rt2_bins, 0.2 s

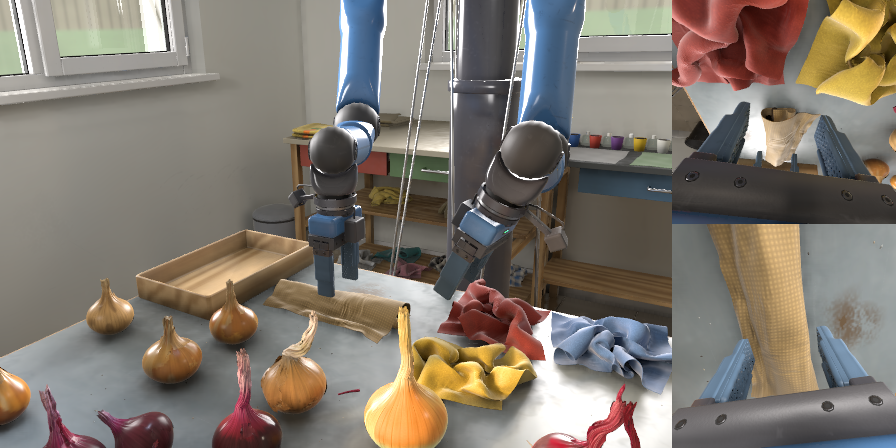R 538 32 53, 0 0 -100, -100 -10 0, 68. L 520 242 97, 3 -42 -91, 100 0 3, 70. Base. Camera 1262 589 452, -75 -58 -31, -60 80 -3

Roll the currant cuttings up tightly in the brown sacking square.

0 127 128 122 128 128 128 71 128 128 128 128 128 128 64 128 128 128
